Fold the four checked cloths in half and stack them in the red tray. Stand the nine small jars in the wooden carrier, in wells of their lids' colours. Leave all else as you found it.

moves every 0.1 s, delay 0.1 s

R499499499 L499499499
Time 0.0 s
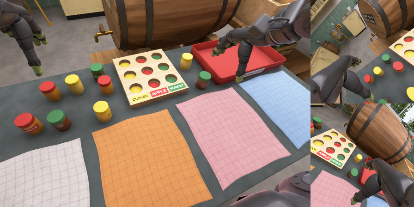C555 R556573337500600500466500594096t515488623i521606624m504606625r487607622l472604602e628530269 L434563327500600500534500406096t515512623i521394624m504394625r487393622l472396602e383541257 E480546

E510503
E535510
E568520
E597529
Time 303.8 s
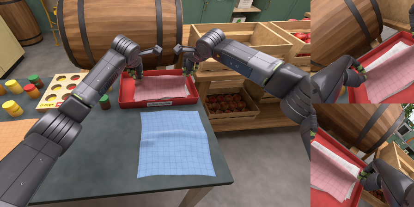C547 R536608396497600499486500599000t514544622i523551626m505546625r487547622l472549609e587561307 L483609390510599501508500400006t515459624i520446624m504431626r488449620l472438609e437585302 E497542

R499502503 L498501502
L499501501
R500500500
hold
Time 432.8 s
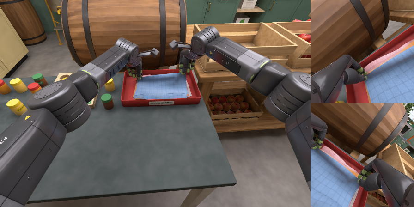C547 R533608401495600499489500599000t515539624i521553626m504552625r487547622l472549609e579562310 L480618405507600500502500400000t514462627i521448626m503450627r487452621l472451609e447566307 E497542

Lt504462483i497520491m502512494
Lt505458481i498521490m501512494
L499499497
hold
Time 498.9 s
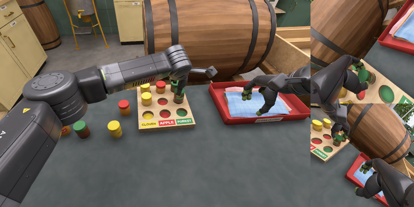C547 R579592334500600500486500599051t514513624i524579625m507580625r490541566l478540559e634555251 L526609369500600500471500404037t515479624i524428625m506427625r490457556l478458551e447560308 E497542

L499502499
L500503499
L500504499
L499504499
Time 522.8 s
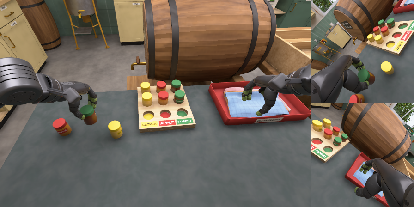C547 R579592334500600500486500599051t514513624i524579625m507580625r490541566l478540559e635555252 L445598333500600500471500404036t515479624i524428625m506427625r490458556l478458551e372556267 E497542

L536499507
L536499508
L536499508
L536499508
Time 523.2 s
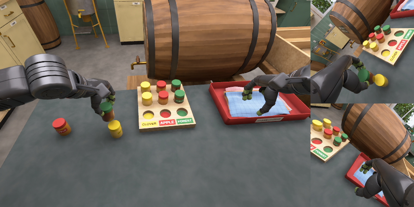C547 R579591334500600500486500599051t514513624i524579625m507580625r490541566l478540559e635555252 L462597337500600500471500404036t515479624i524428625m506427625r490458556l478458551e383555283 E497542

L536498507
L536498507e529497525
L535498507e529496523
L535499507e531497522
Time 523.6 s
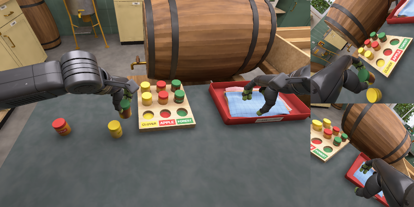C547 R579592334500600500486500599051t514513624i524579625m507580625r490541566l478540559e634555251 L477597340500600500471500404036t515479624i524428625m506427625r490458556l478458551e395554293 E497542

L535499507e533499521
L536498508e533499519
L535498507e533499517
L536499507e535499516
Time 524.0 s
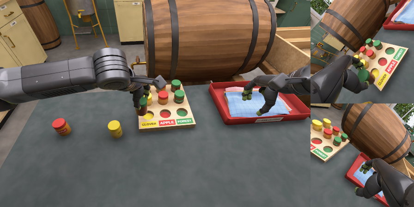C547 R579592334500600500486500599051t514513624i524579625m507580625r490541566l478540559e634555251 L489598343500600500471500404036t515479624i524428625m506427625r490458556l478458551e405554300 E497542

L535498507e534499514
L535498507e535499512
L535498507e534499510
L536499507t503479494r500499500e536499509
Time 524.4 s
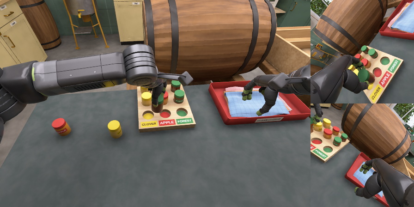C547 R579591334500600500486500599051t514513624i524579625m507580625r490541566l478540559e634555251 L504597346500600500471500404036t515479624i524428625m506427625r490458556l478458551e419554305 E497542

L536499507e536499507
L535499507
L532501507
L526505505
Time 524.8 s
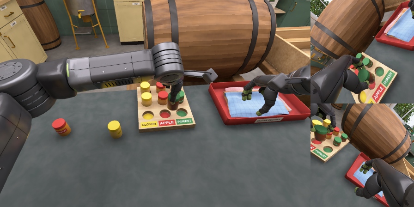C547 R579592334500600500486500599051t514513624i524579625m507580625r490541566l478540559e634555252 L520598350500600500471499404036t516478624i524428625m506427625r490457556l478458551e437554309 E497542

L518511503
L510515502
L504516500
L501514499
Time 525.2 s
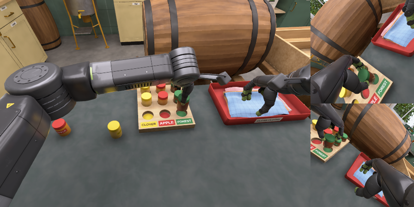C547 R579592334500600500486500599051t514513624i524579625m507580625r490541566l478540559e634555252 L527602352500600500471500404036t516478624i524428625m506427625r490457556l478458551e442556309 E497542

L500510499t501479495
L499507499
L499503499
hold
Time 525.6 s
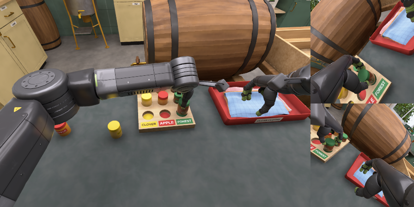C547 R579592334500600500486500599051t514513624i524579625m507580625r490541566l478540559e634555252 L528608352500600500471500404036t516478624i524428625m506427625r490457556l478458551e443559309 E497542

hold
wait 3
L498498498
hold
hold
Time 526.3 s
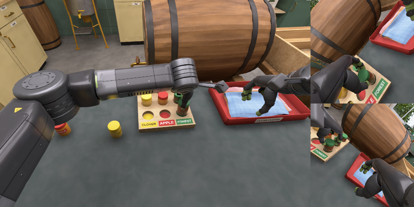C547 R579592334500600500486500599051t514513624i524579625m507580625r490541566l478540559e634555252 L528608352500600500471500404036t516479624i524428625m506427625r490457556l478458551e443560309 E497542

hold
L499499500t500479495
L498501500
L499502499
L499502499
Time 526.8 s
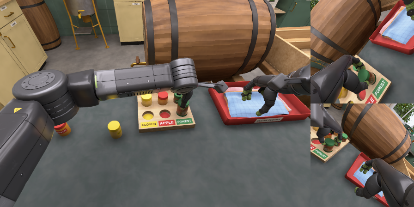C547 R579592334500600500486500599051t514513624i524579625m507580625r490541566l478540559e634555252 L527608352500600500471500404036t515479624i524428625m506427625r490457556l478458551e442560309 E497542

L499502499
L499502499e500499500
L499503499e500499500
L499503499
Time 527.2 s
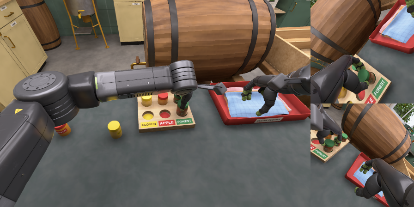C547 R579592334500600500486500599051t514513624i524579625m507580625r490541566l478540559e634555252 L527610352500600500471500404036t515479624i524428625m506427625r490457556l478458551e442560309 E497542

L499504499
L499504499
L499504499
L499502499
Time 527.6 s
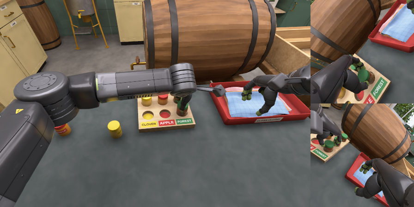C547 R579592334500600500486500599051t514513624i524579625m507580625r490541566l478540559e634555252 L527612352500600500471500404036t515479624i524428625m506427625r490457556l478458551e442561309 E497542

L499501499
L499500499
hold
hold
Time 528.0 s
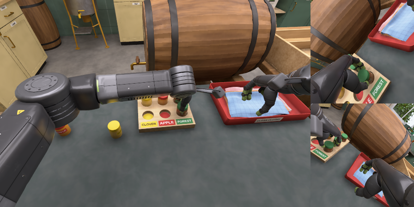C547 R579592334500600500486500599051t514513624i524579625m507580625r490541566l478540559e634555252 L527613352500600500471500404036t515479624i524428625m506427625r490457556l478458551e442562309 E497542

L499500499t501489498i499505499m500505499
Lt500499500i500500501m500501500
Lt500501500i500499500m500499500
Lt500501500i500498500m500498500
Lt500501500i500498500m500497500
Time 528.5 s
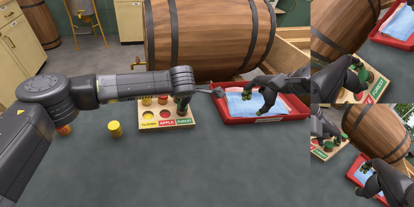C547 R579592334500600500486500599051t514513624i524579625m507580625r490541566l478540559e634555252 L527613352500600500471500404040t515481624i524427626m506426625r490457556l478458551e442562309 E497542

Lt500502500i500497500m500497500
Lt500506500i500495500m500493500r500500503l500501503
Li500495500m500493500r500501504
Lt500503500m500493500r500502507l501502506
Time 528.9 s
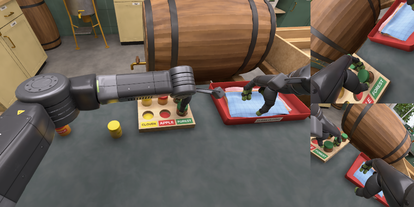C547 R579592334500600500486500599051t514513624i524579625m507580625r490541566l478540559e634555252 L527613352500600500471500404048t514485625i524422626m506421625r490458558l478459552e442562309 E497542

Ll500501503
Lr500499503l500500503
Lm500499500r500500502l500500502
Lr500500502
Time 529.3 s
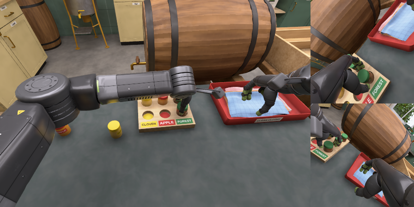C547 R579592334500600500486500599051t514513624i524579625m507580625r490541566l478540559e634555252 L527613352500600500471500404053t514487624i524420626m506416625r490459563l478460557e442562309 E497542

Lm500501500r500501502
Ll501500501
hold
hold
L499494499m500501501l500501501
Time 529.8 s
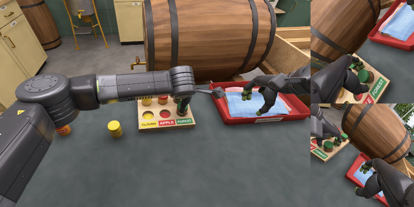C547 R579592334500600500486500599051t514513624i524579625m507580625r490541566l478540559e634555252 L527613352500600500471500404053t514487624i524420626m506418625r490459566l479460559e442562309 E497542

L499488499
L499481499m500501500
L497477498m500501500
L488476497m500502500
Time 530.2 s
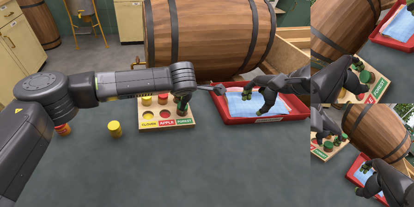C547 R579592334500600500486500599051t514513624i524579625m507580625r490541566l478540559e634555252 L527609352500600500471500404052t514487624i524420626m506418626r490460566l479461560e442560309 E497542

L478479496m500501500e480487500
L469487494e471491498
L464494493e466497496
L463499493e465501494
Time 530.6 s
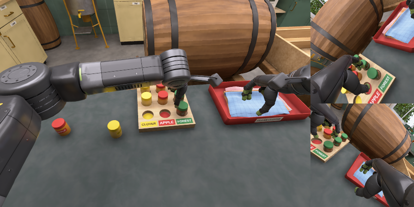C547 R579592334500600500486500599051t514513624i524579625m507580625r490541566l478540559e634555252 L520602350500600500471500404052t514487624i524420626m506420626r490460566l479461560e434555308 E497542

L463500493e465501493
L463499493e465500491
L463499493e466500490
L462499493
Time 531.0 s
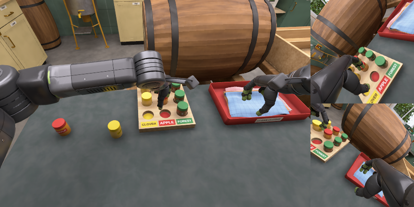C547 R579592334500600500486500599051t514513624i524579625m507580625r490541566l478540559e634555252 L505602348500600500471500404052t514487624i524420626m506420626r490460566l479461560e420556306 E497542

L462499493
L463499493
L463499493
L462499493
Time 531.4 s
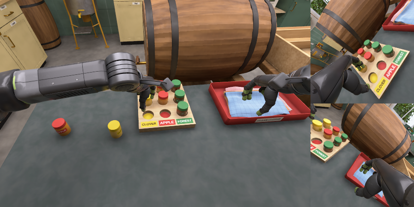C547 R579591334500600500486500599051t514513624i524579625m507580625r490541566l478540559e634555251 L491601345500600500471500404052t514487624i524420626m506420626r490460566l479461560e406556300 E497542

L462499493e469498480
L463500493e471497479
L463499493
L463499493
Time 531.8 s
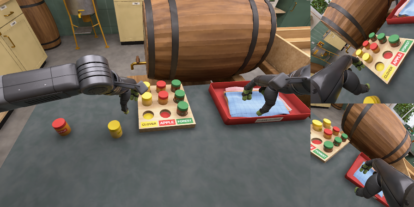C547 R579592334500600500486500599051t514513624i524579625m507580625r490541566l478540559e634555251 L476602343500600500471500404052t514487624i524420626m506420626r490460566l479461560e393556292 E497542

L462499493
L462499493
L463499493
L463500493
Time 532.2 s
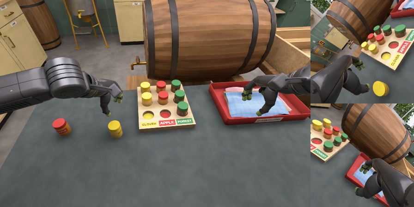C547 R579592334500600500486500599051t514513624i524579625m507580625r490541566l478540559e635555252 L459602340500600500471500404052t514487624i524420626m506420626r490460566l479461560e380557279 E497542

L463500493
L462499493e479496469
L463499493
L462499493
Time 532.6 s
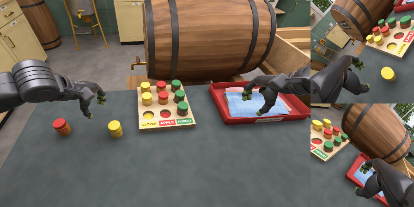C547 R579591334500600500486500599051t514513624i524579625m507580625r490541566l478540559e635555252 L446602338500600500471500404052t514487624i524420626m506420626r490460566l479461560e373556270 E497542

L463499493
L463499494
L464500494
L466500494
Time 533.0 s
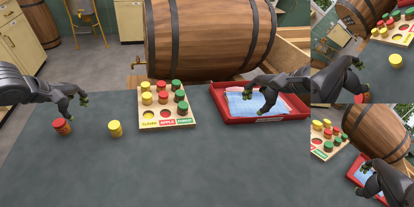C547 R579591334500600500486500599051t514513624i524579625m507580625r490541566l478540559e635555252 L431601336500600500471500404052t514487624i524420626m506420626r490460566l479461560e367556257 E497542

L469500494
L473500495
L476501496
L482503497
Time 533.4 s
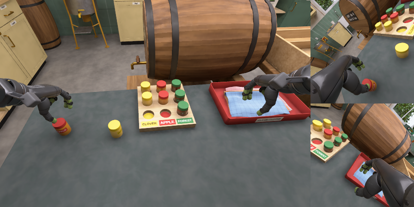C547 R579591334500600500486500599051t514513624i524579625m507580625r490541566l478540559e635555252 L418602333500600500471500404052t514487624i524420626m506420626r490460566l479461560e364556246 E497542

L487506498
L493507498
L497507499
hold
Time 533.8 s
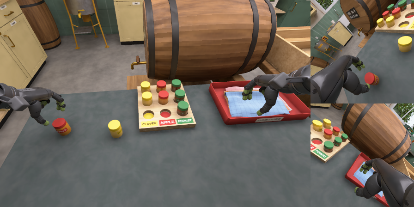C547 R579591334500600500486500599051t514513624i524579625m507580625r490541566l478540559e635555252 L413604332500600500471500404052t514487624i524420626m506420626r490460566l479461560e363556243 E497542

L500501500
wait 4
L501500500
hold
hold
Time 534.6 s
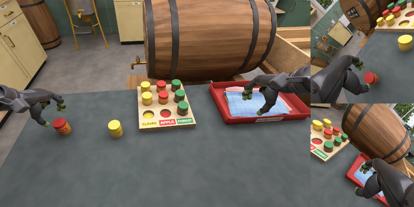C547 R579591334500600500486500599051t514513624i524579625m507580625r490541566l478540559e635555252 L413605333500600500471500404052t514487624i524420626m506420626r490460566l479461560e363556243 E497542

L500500500
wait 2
L500502500t501504500i500496500m500496500
L500504500
L500507499
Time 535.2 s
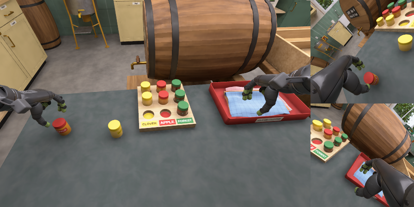C547 R579591334500600500486500599051t514513624i524579625m507580625r490541566l478540559e635555252 L413606333500600500471500404055t515488625i524418626m506418626r490460566l479461560e363556243 E497542

L500509499t500501500
L500511500
L500512500
L500512500
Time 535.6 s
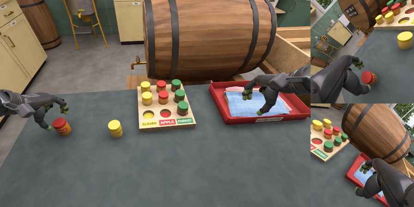C547 R579591334500600500486500599051t514513624i524579625m507580625r490541566l478540559e635555252 L413610333500600500471500404059t515490624i524416626m506416626r490460566l479461560e363557243 E497542

L500510500
L500508500
L500506499
L500504499
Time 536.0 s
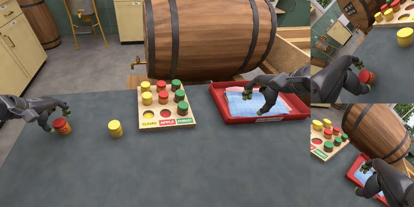C547 R579591334500600500486500599051t514513624i524579625m507580625r490541566l478540559e635555252 L413614333500600500471500404059t515490624i524416626m506416626r490460566l479461560e363558244 E497542

L500502500
hold
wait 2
Lt500494500i500505500m500506500
Lt500489500i500511500m500512500
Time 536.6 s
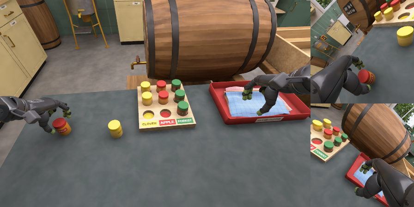C547 R579591334500600500486500599051t514513624i524579625m507580625r490541566l478540559e635555252 L413615333500600500471500404059t515490624i524416626m506416626r490460566l479461560e363558244 E497542

Lt500488500i500512500m500513500
Lt500490500i500506500m500506500
Lt500501500i500502500
Lt500494498i499504499m500504498r500500499l500500499
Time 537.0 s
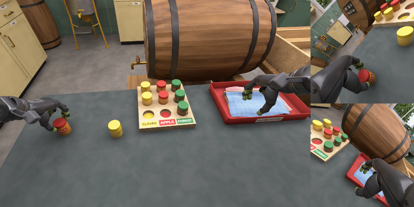C547 R579591334500600500486500599051t514513624i524579625m507580625r490541566l478540559e635555252 L413615333500600500471500404039t515481625i524427626m506427626r490460566l479461560e363558244 E497542

Lt501485497i499508498m500509497r500500497l501500497
Lt502478495i499510497m500511496
Lr500500497l501499497
Lt501481496i499509498m499510497r500500497l501499497
Lt501485497i499508499m499508498
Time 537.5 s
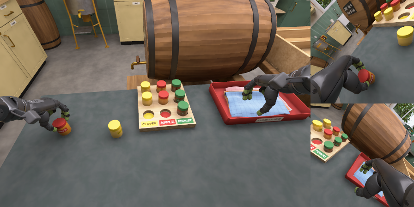C547 R579591334500600500486500599051t514513624i524579625m507580625r490541566l478540559e635555252 L413615333500600500471500404037t515480624i524429625m506428625r490460562l479460556e363558244 E497542

Lr500500497l500500498
L500499499m500508498l500500498
Lr500499497l500500498
hold
hold
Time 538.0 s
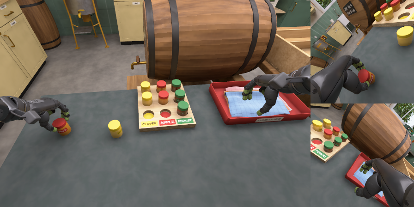C547 R579591334500600500486500599051t514513624i524579625m507580625r490541566l478540559e635555252 L413615333500600500471500404037t515481624i524429625m506428625r491459558l479460553e363558244 E497542

L500494500r499499498l500499499
L500489500
L500481500
L500475500t500485497r500498499l500499499e500492500
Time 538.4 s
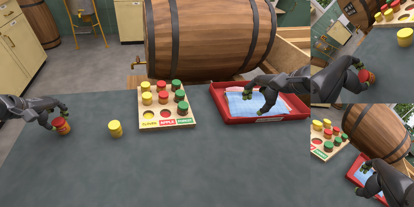C547 R579591334500600500486500599051t514513624i524579625m507580625r490541566l478540559e635555252 L413613332500600500471500404037t515481624i524429625m506428625r490458556l479459551e363558244 E497542

L502468500t500483497
L506466501t501481496i499509498m500510497
L516473502t502479495i499510498m500511497
L527482505t502478495i498511498
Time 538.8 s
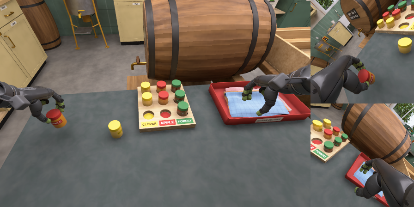C547 R579591334500600500486500599051t514513624i524579625m507580625r490541566l478540559e635555252 L415601333500600500471500404037t515480624i524429625m506428625r490457556l478458551e363556244 E497542

L534490506
L537496507
L537499507
L538499506e512498531
